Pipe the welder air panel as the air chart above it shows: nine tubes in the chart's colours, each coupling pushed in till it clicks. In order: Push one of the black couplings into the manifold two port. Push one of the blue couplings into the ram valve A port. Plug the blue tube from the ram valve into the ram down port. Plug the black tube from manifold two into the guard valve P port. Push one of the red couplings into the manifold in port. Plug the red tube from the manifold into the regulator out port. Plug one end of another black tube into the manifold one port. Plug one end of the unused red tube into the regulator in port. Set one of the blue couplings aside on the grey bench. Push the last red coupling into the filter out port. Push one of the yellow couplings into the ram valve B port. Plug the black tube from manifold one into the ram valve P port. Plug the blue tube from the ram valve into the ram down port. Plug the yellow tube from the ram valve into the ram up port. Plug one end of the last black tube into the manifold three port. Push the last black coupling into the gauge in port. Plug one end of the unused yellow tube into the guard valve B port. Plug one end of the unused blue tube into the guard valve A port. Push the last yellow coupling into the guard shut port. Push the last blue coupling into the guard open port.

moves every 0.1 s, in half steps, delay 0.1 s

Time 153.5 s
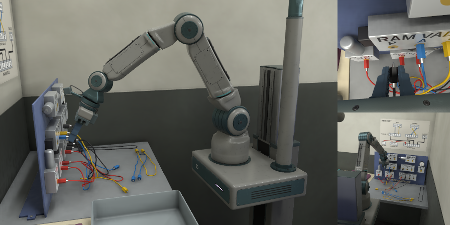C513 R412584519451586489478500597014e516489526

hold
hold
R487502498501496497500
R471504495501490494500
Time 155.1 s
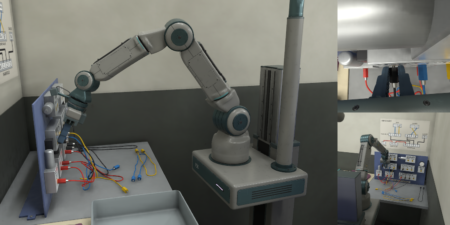C513 R403584518455589488474500597014e507494524

hold
hold
R499500498500500500510
R500498500500500500506
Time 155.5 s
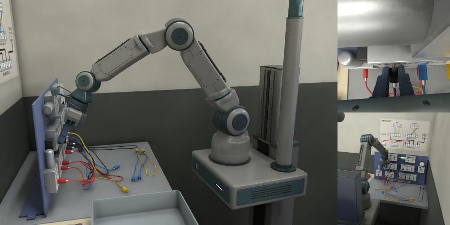C513 R403585518454588488474500596014e508494524

R507498503
R517500504
R517500504
hold
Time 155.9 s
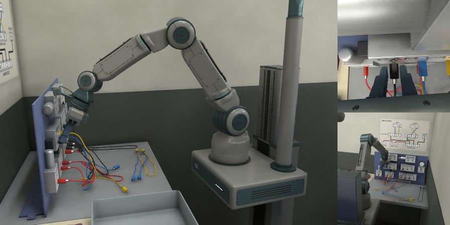C513 R405584518454588488474500596020e509493525

hold
hold
R500500500500500500480
hold
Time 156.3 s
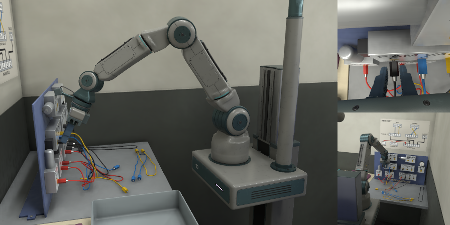C513 R405584518454588488474500596019e510492525

hold
hold
hold
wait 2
R499500498501504497500
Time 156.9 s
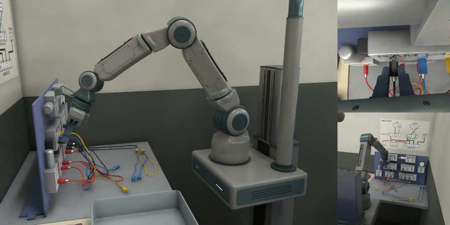C513 R405584518454588487474500596014e510492525

R499498498501508494500
R493500497
R488500496
R482500494500502500500
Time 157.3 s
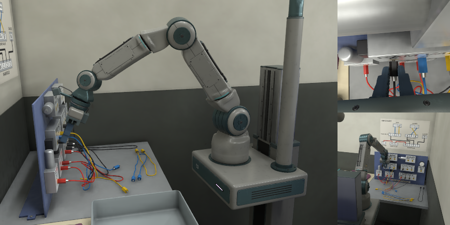C513 R405584518457590490477500597014e509493523

R477500493
R480500494
R481502495
R489502497
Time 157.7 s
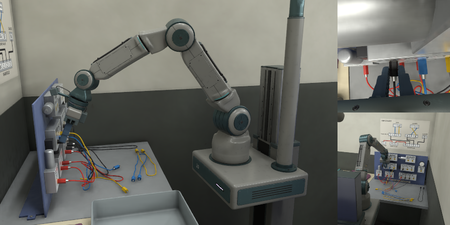C513 R405584518459591491478500598014e508494522

R497502499
R502500499
R504500500
hold
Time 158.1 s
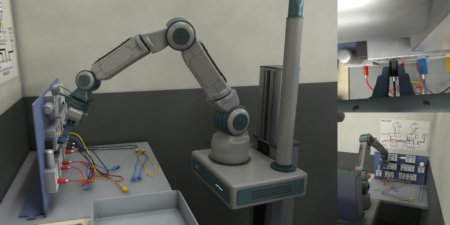C513 R405584518457590490478500598014e509493523

hold
R504500500499500498518
hold
hold
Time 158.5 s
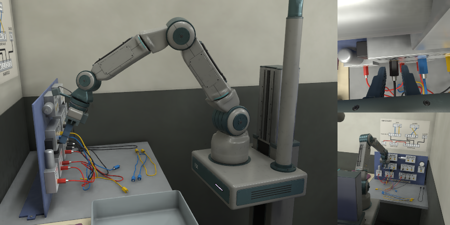C513 R405585518457590490478500598032e509493523

hold
R500496500
R511476503
R526454508
